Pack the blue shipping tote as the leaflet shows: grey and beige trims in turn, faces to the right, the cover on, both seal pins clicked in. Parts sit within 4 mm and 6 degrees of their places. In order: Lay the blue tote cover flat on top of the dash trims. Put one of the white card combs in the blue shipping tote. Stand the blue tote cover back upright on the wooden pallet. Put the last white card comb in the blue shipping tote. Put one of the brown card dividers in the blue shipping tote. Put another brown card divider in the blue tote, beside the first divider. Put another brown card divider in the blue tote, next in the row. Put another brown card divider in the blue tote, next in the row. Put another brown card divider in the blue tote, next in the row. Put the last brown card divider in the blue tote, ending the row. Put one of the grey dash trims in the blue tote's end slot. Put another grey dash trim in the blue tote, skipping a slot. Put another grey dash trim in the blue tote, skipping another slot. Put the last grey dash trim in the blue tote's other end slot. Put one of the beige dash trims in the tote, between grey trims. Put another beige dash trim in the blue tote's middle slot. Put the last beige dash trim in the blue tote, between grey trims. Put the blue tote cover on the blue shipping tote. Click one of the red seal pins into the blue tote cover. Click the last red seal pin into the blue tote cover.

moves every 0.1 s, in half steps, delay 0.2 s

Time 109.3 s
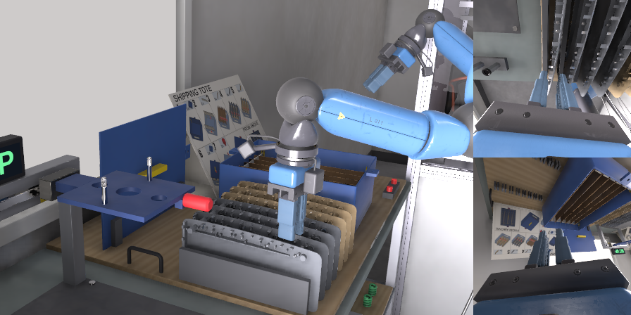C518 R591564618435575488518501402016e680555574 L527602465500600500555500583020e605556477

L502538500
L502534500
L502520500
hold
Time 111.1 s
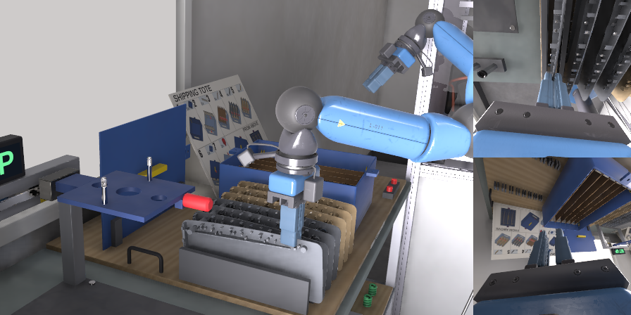C518 R591564618435575488518501402016e680555574 L527601465500600500554500584001e605556477

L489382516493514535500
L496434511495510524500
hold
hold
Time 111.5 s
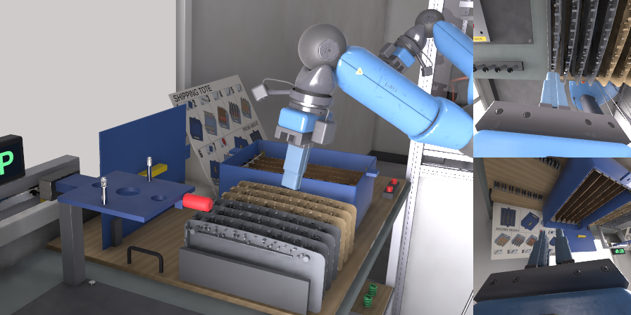C518 R591564618435575488518501402016e680555574 L526578468482598497559513580000e608556478

L496502499
L500506498500500498520
L504516499501498496500
L507536497502496492500
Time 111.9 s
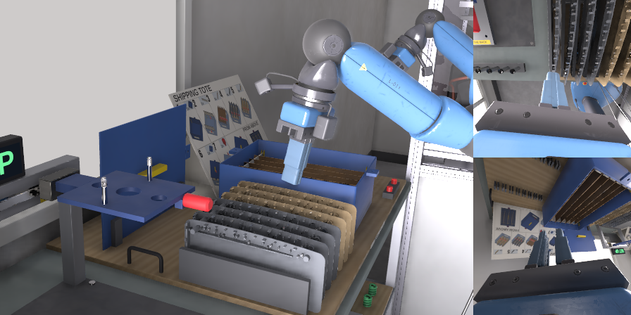C518 R591564618435575488518501402016e680555574 L526579467482598497560513579000e608556478

L507560493503496486500
L508574491503494484500
L506578491504492482500
L506566493503494484500
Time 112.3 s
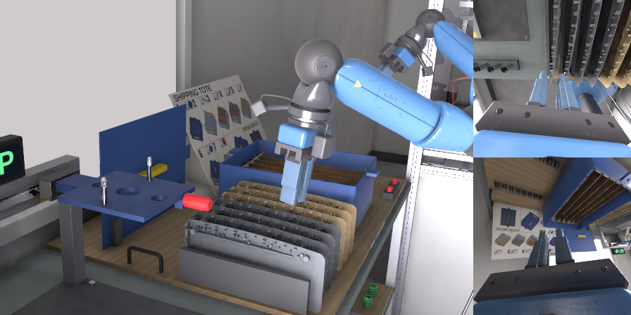C518 R591564618435575488518501402016e680555574 L527591466491600499558506582020e608556478

L505544497502496490500
L504522499
L502508498
hold
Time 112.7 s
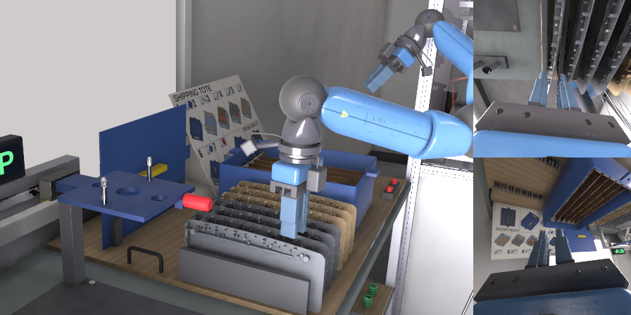C518 R591564618435575488518501402016e680555574 L528602465500600500555500584020e606556477

hold
L500498500
hold
hold
L498500500
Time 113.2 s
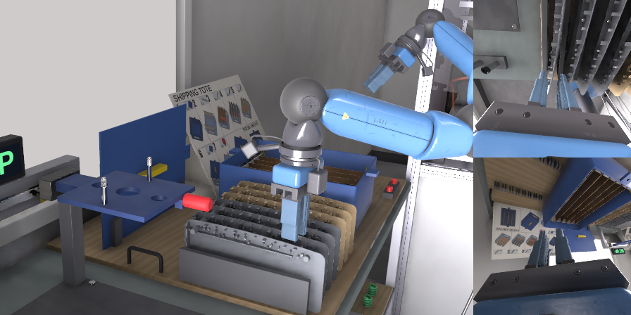C518 R591564618435575488518501402016e680555574 L528602465500600500555500584020e607556477

hold
hold
hold
L504514499
L506530499
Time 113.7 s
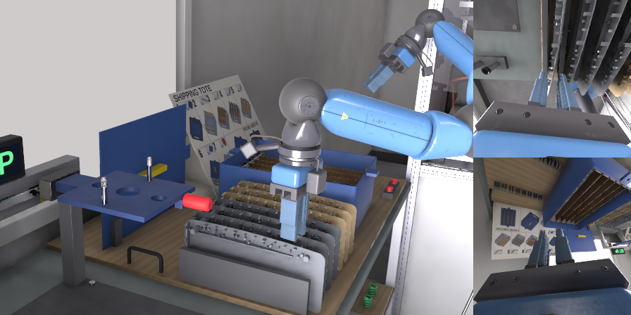C518 R591564618435575488518501402016e680555574 L528602465500600500555500584020e606556477

L506536499
L502532500
L500520500
hold
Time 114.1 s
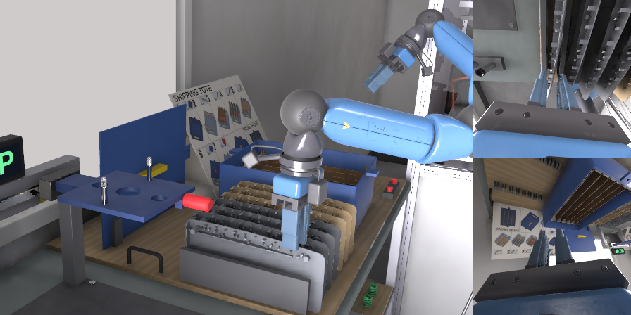C518 R591564618435575488518501402016e680555574 L529608465500600500555500584020e608556478

hold
L500498500500500498480
hold
hold
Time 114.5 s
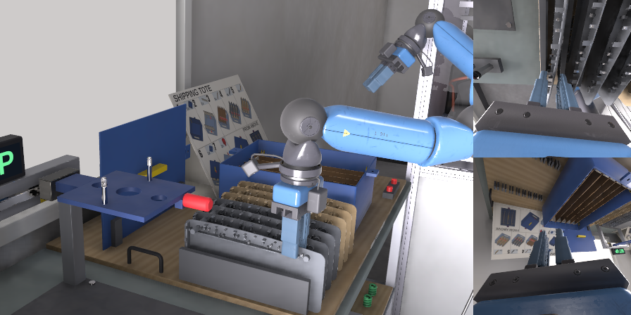C518 R591564618435575488518501402016e680555574 L529610465500600500555500584020e608556477

hold
hold
hold
L500488498
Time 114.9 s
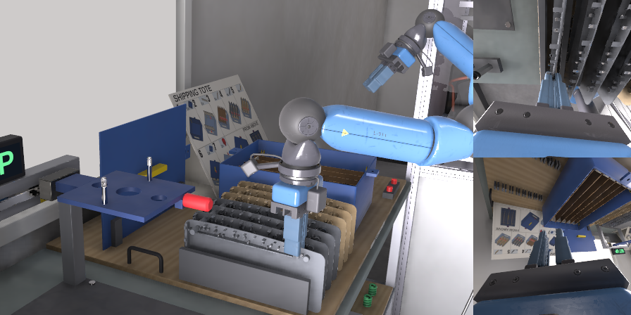C518 R591564618435575488518501402016e680555574 L529610465501600501555499583003e607556477

L500476498498500502500
L498470500
L500472500
L500482500
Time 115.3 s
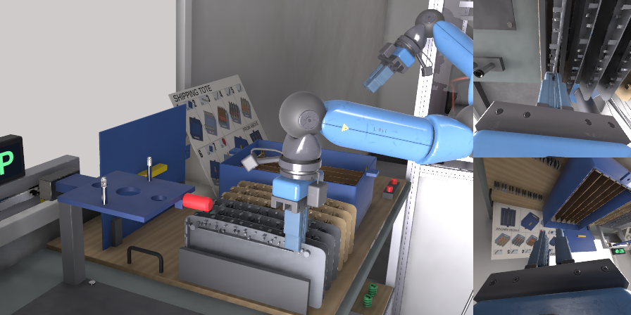C518 R591564618435575488518501402016e680555574 L529606465501600500556500583003e607556478

hold
hold
L498484498
L498466498
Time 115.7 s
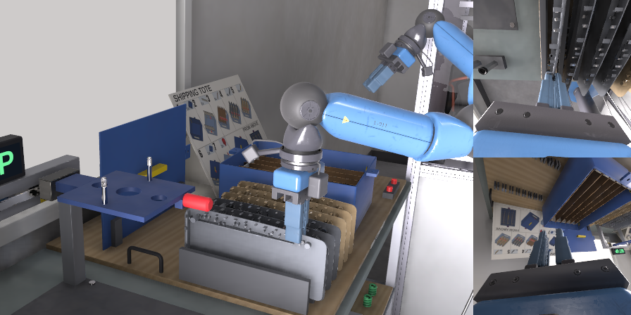C518 R591564618435575488518501402016e680555574 L529604465501600500556500583003e607556477

L498440500499498504500
L498414502498500508500
L493394507495508524500
L488388520494518540500
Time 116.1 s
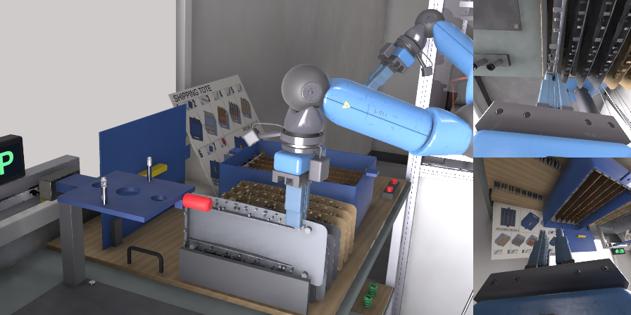C518 R591564618435575488518501402016e680555574 L529591465498600499556502583003e606556477

L485396542491538543500
L482408560487556536500
L482434576485568522500
L483458584484572509500
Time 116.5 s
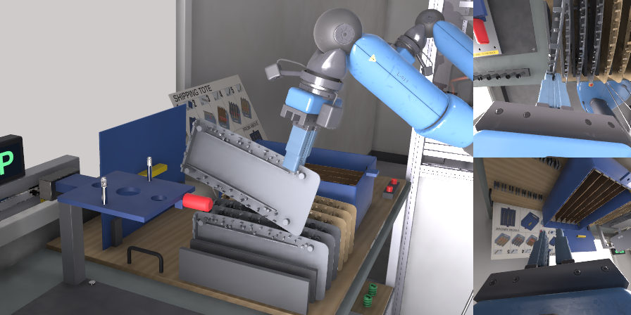C518 R591564618435575488518501402016e680555574 L525569473469595497573526564003e610556479

L485476585483574503500
L487488585483576503500
L487494585483576503500
L489496585483574503500
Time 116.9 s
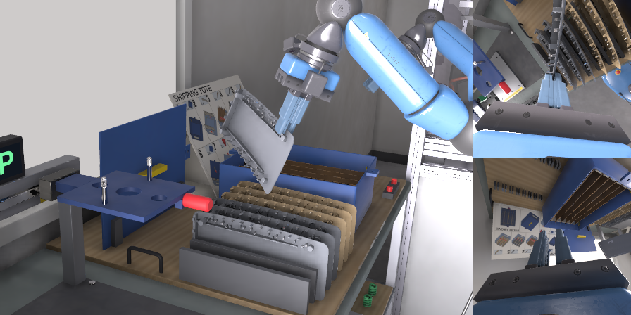C518 R591564618435575488518501402016e680555574 L522562492465594504593534510003e606556482

L491498586483574505500
L489498585482576507500
L487498585483574505500
L489500583481574502500
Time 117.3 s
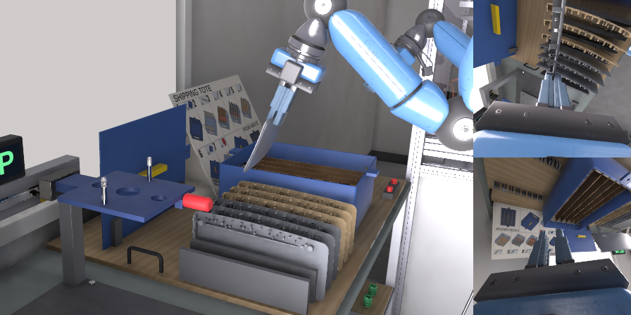C518 R591564618435575488518501402016e680555574 L519562511466594509581534452003e600554486

L489500583481574504500
L489498583483574505500
L491498582483574505500
L491498582483574505500
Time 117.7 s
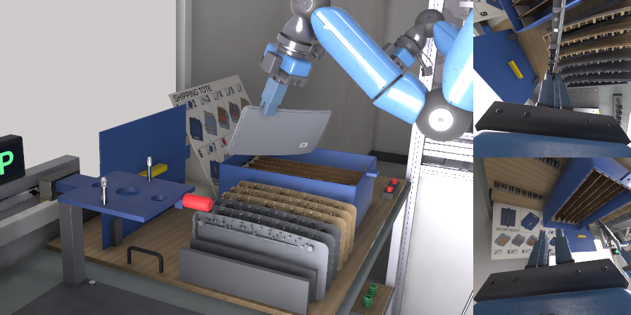C518 R591564618435575488518501402016e680555574 L517562530471595513540524412003e593552493

L491498576484570501500
L492500570482564498500
L495504566481562492500
L495512562478560485500
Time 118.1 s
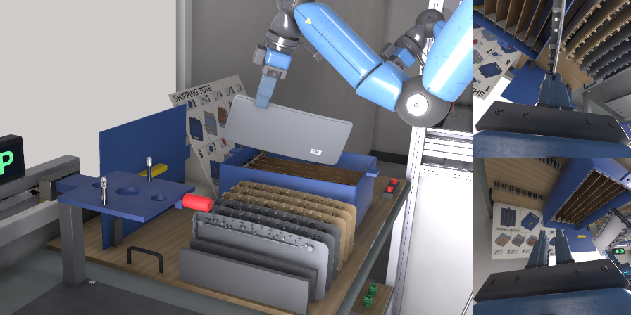C518 R591564618435575488518501402016e680555574 L515563547477596513488511401003e586547502

L498530551480552480500
L500548539480540478500
L502546521485522483500
L503532507492508490500
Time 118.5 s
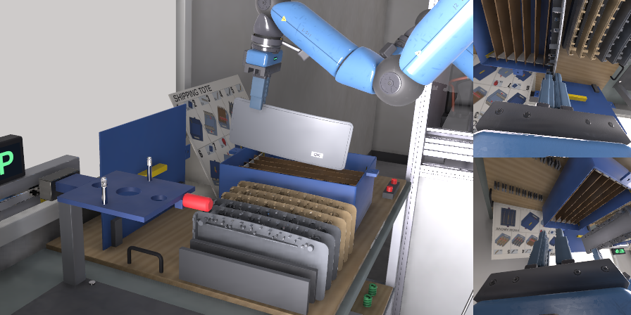C518 R591564619435575488518501402016e680555574 L514570559495600503451500413003e577539512

L504514499497502495500
L503502496
hold
hold
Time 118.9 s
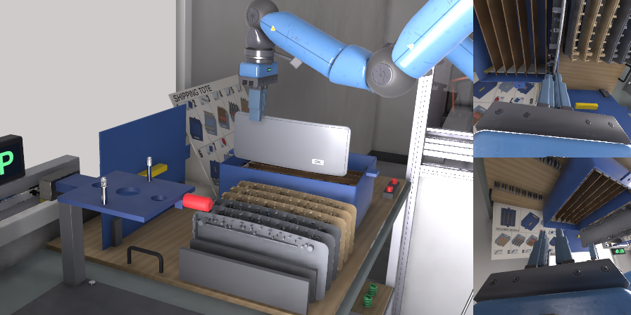C518 R591564618435575488518501402016e680555574 L514574560499600499447499415003e576537514

L502512498
L502528498
L500544498
L500554498
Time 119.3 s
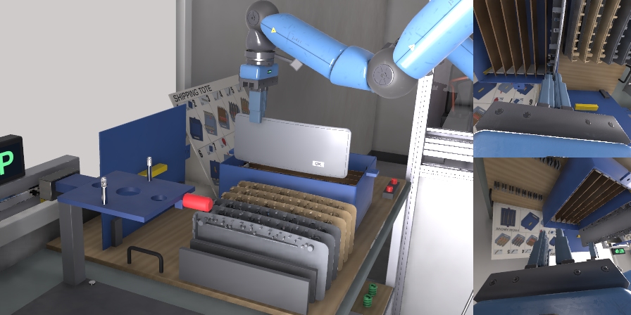C518 R591564619435575488518500402016e680555574 L514577560499600499447499415003e577538513

L502556498
L502556498
L502558500
L502562500
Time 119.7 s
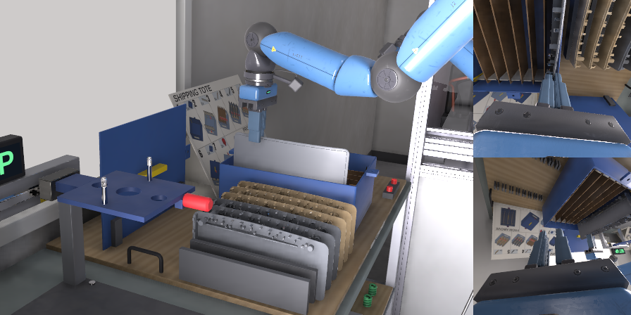C518 R591564618435575488518501402016e680555574 L515590559499600499447499415003e579540512

L502564500
L502562500
L500548502
L500532500
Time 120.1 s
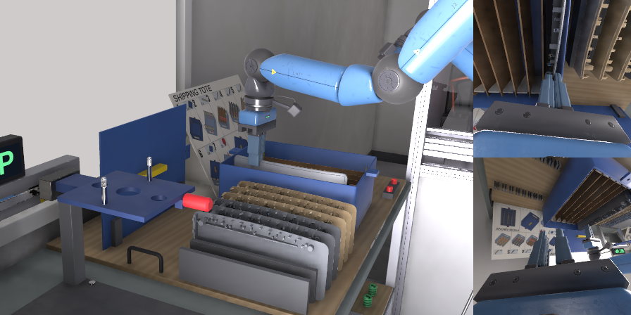C518 R591564618435575488518501402016e680555574 L515605560499600499447499415003e579540512

L502514500
L502504498
hold
hold
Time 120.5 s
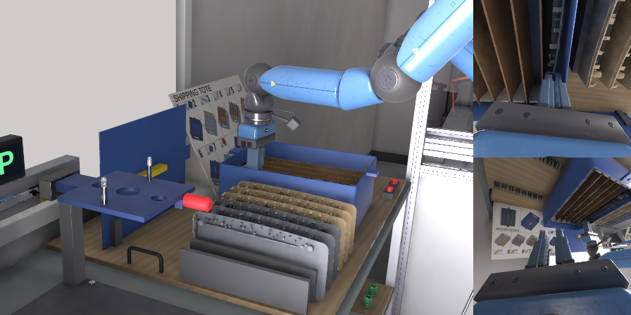C518 R591564618435575488518501402016e680555574 L515609560499600499447499415003e578539512

L502500500500500500510
L502500502500500500506
hold
L500500500
hold
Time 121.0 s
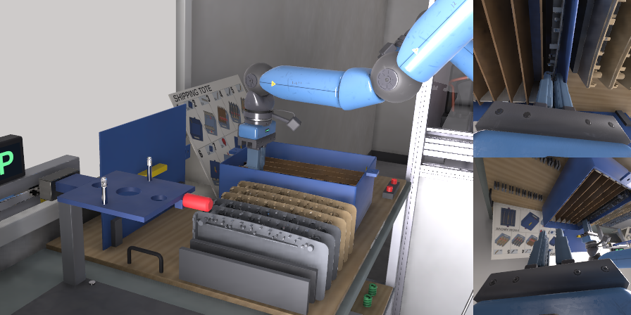C518 R591564618435575488518501402016e680555574 L515609560499600499447499415009e578539512

hold
hold
hold
L500480500
L500458498500498500511
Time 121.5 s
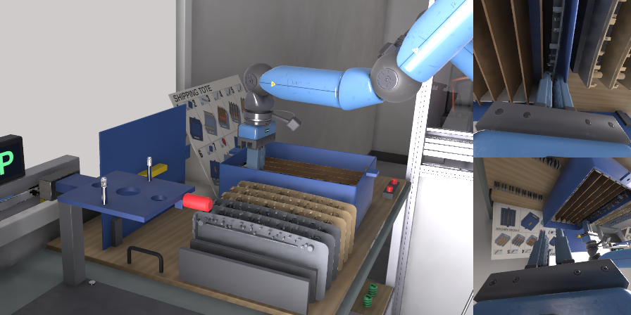C518 R591564618435575488518501402016e680555574 L515609560499600499447499415009e578539512

L502434490500490500500
L502418478500478500500
L505432454500450500500
L510460431500424498500
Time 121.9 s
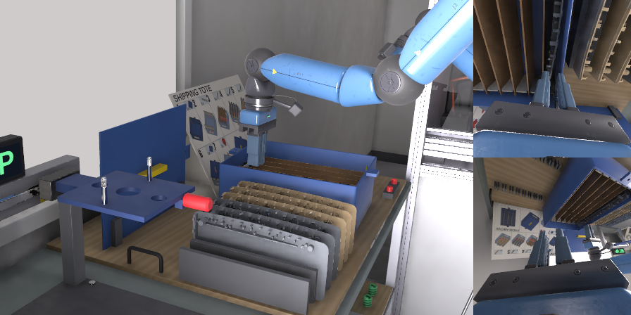C518 R591564619435575488518500402016e680555574 L515596558499600500455499411020e580541510

L511482415500406498500
L513496409500396500500
L513502407498394500500
L513502405498394498500
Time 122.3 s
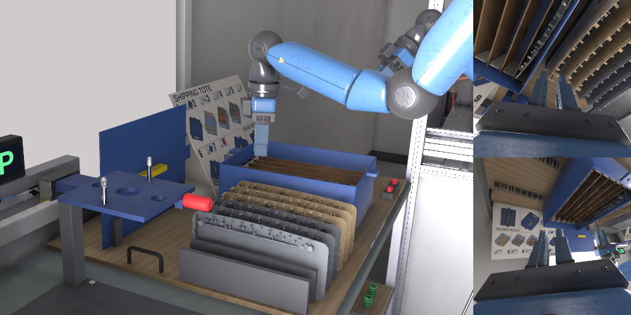C518 R591564618435575488518500402016e680555574 L517590540499600500521500402020e585547501

L513500405500394500500
L513500407500394500500
L513500407500394500500
L513500405498396500500
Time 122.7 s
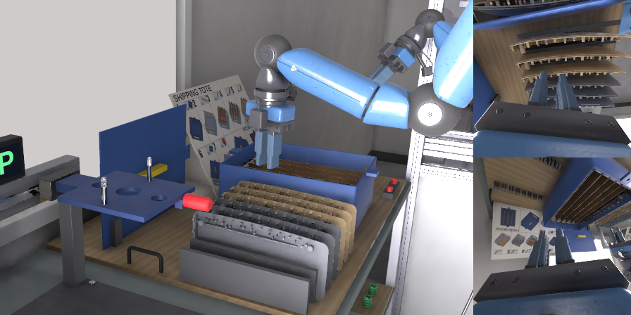C518 R591564618435575488518500402016e680555574 L520590519500600500586500448020e592552491

L513500405498396500500
L513500407500394500500
L513502407500394500500
L512508411498398500500
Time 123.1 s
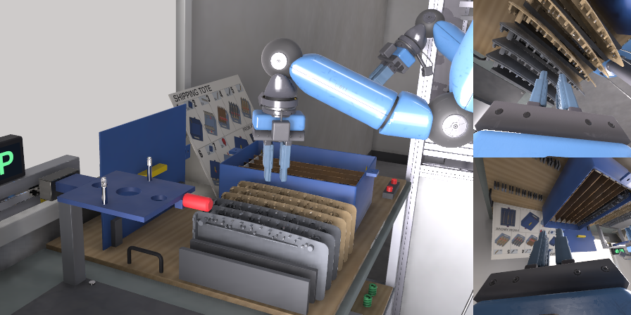C518 R591564618435575488518500402016e680555574 L523590498500600500596500526020e598554484

L510526422498412500500
L509546438498432500500
L505550464498460500500
L503542486500484500500
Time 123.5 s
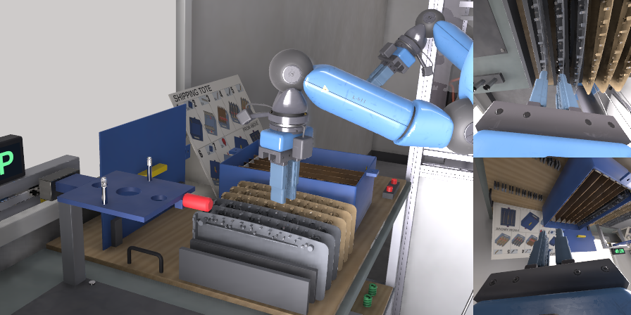C518 R591564618435575488518501402016e680555574 L525596481500600500559499581020e603555480

L500522498500496500500
L500506500
hold
hold
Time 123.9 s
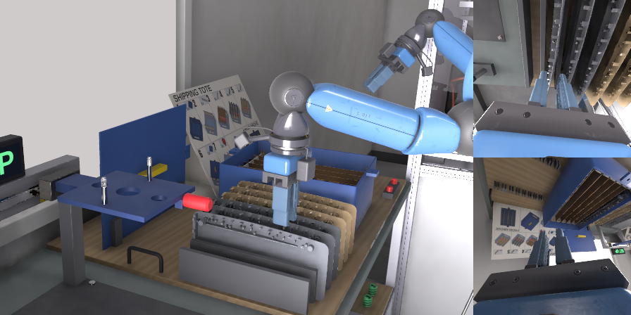C518 R591564618435575488518501402016e680555574 L526602479501600500553499585020e604555480

hold
L502514500
L502532498
L502538498
L500532500500500502500
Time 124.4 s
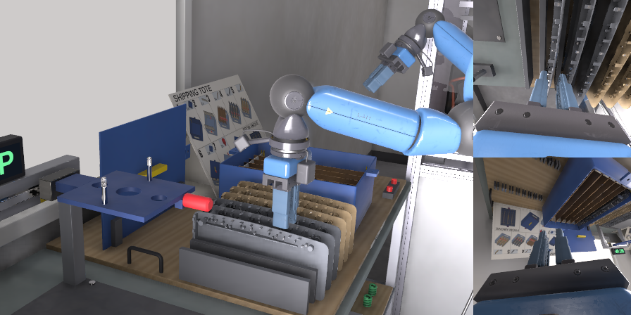C518 R591564618435575488518501402016e680555574 L526605479501600500553499585020e605556480

L500520500
hold
hold
L500498500500500500480
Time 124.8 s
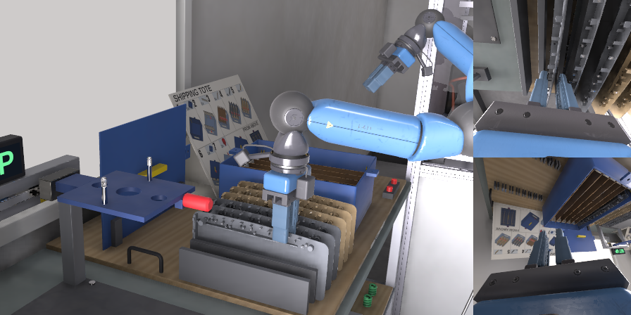C518 R591564618435575488518501402016e680555574 L526610479500600500553500585020e606556480

hold
hold
hold
hold
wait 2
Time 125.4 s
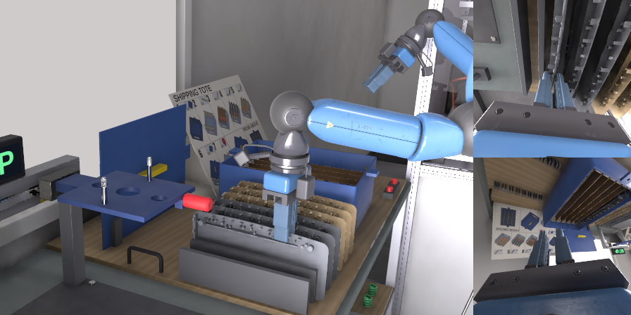C518 R591564618435575488518501402016e680555574 L526610479500600500553500585004e606556480

hold
L500482500
L500458500
L498422500
L498390500499500504500
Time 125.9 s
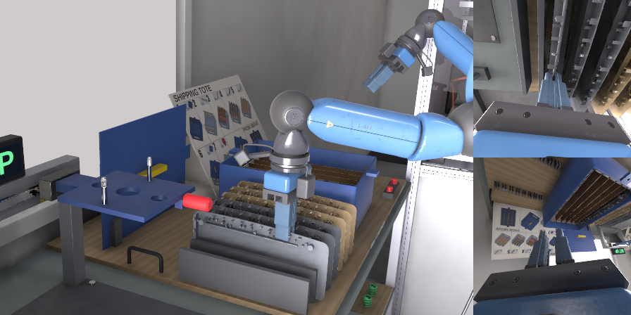C518 R591564618435575488518501402016e680555574 L526607479500600500553500585003e605556480

L494370507499506524500
L491368516497516542500
L492384541496538542500
L495408566491560535500
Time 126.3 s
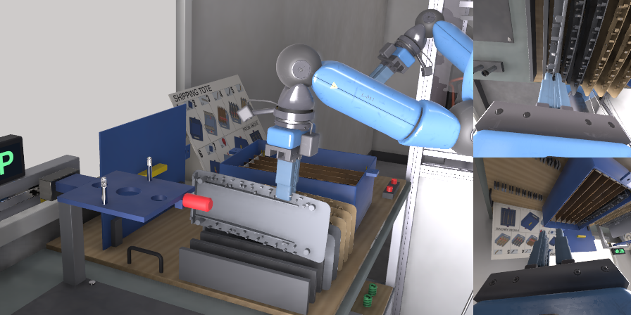C518 R591564618435575488518501402016e680555574 L525583480488599500555507583003e607556480

L497440583487574522500
L500468590484580509500
L500486592483582505500
L500496592483582505500
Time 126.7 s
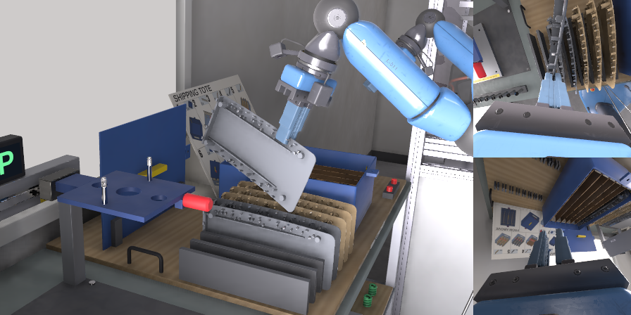C518 R591563618435575488518501402016e680555574 L524566495468595504584527548003e607556482

L502500592483582505500
L504498591483582505500
L506498591483582505500
L506498591482582507500
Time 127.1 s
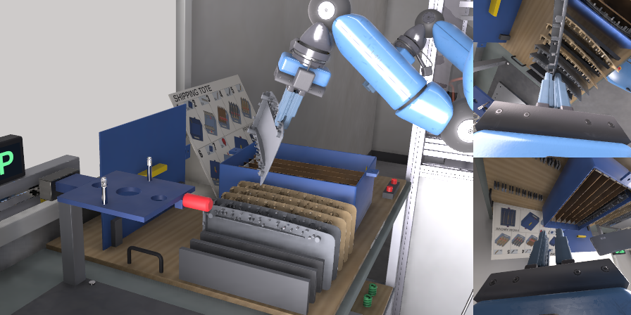C518 R591564618435575488518501402016e680555574 L524565516470595510594532485003e603555487

L504500591482582507500
L502500588482580507500
L504498589482580507500
L504498589482580507500
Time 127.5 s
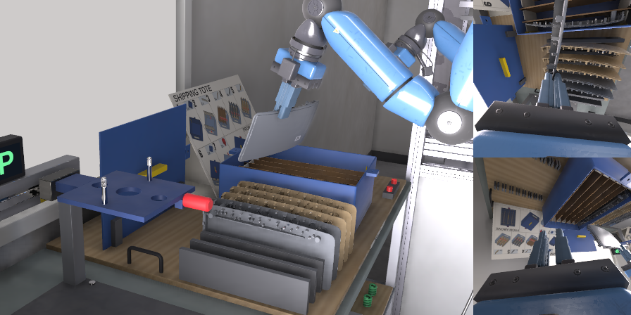C518 R591564618435575488518501402016e680555574 L525565536473595514564529428003e598553495

L505498585485580505500
L506498581485578503500
L505500575482570498500
L507504565479562492500
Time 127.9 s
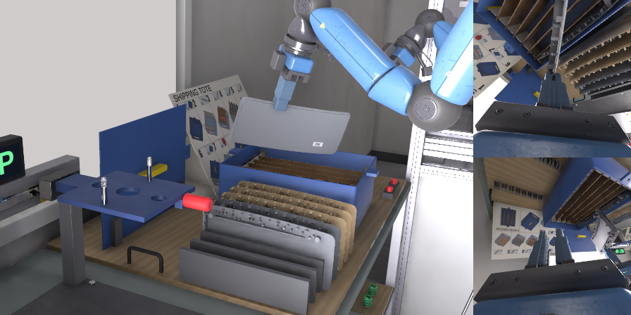C518 R591564618435575488518501402016e680555574 L526565555479596516508518402003e592549504

L508518559476560487500
L508532551477554483500
L506538530483534484500
L504534511488514487500
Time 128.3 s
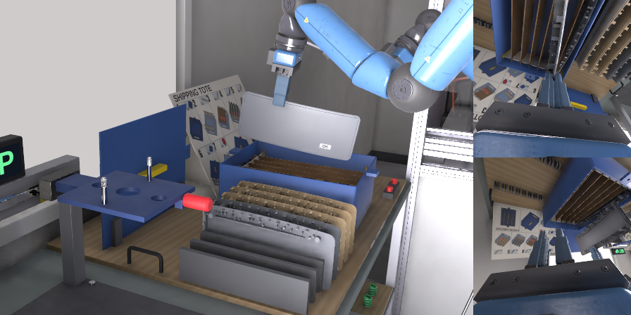C518 R591564618435575488518501402016e680555574 L528568570492599506461502408003e584541516

L502518500
L502504498
L502498498500500500500
hold
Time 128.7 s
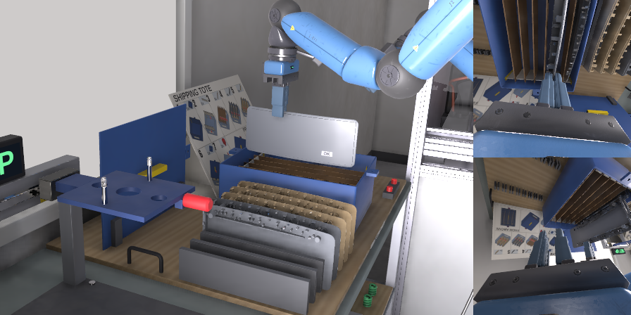C518 R591564619435575488518500402016e680555574 L528574572500600499451499413003e583539519

L500500500
L498512500
L498526498
L498542498
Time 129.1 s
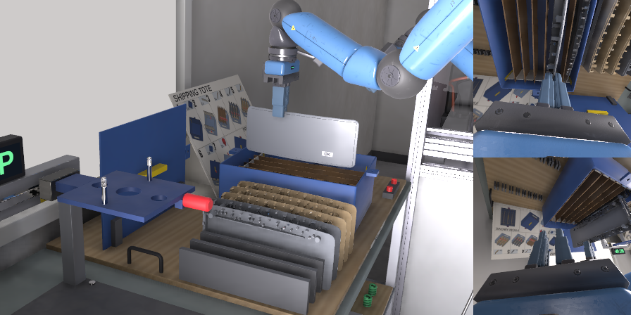C518 R591564618435575488518501402016e680555574 L528575572499600499451499413003e583539518

L500554498
L502558498
L500556500
L500558500
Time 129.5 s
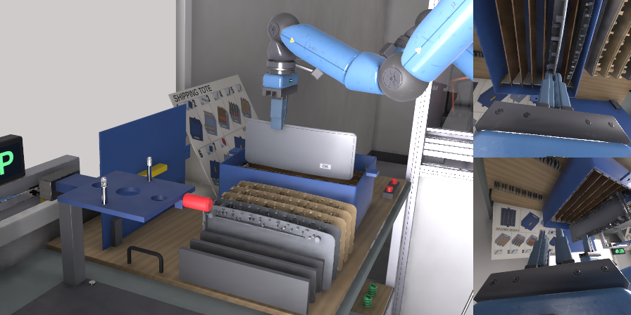C518 R591564618435575488518501402016e680555574 L528585572500600499451499413003e584540517

L502562500
L502564500
L502562500
L502548500
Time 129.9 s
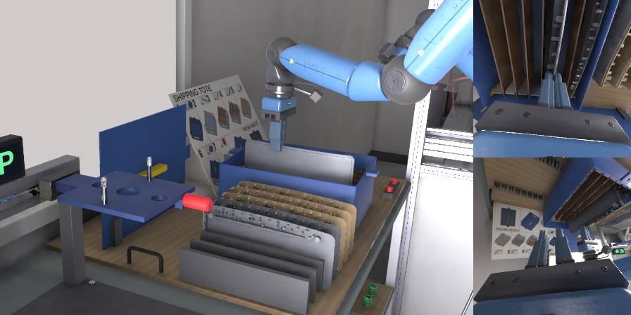C518 R591564618435575488518501402016e680555574 L528599572500600499451499413003e585541516

L502532500
L500516500
hold
hold
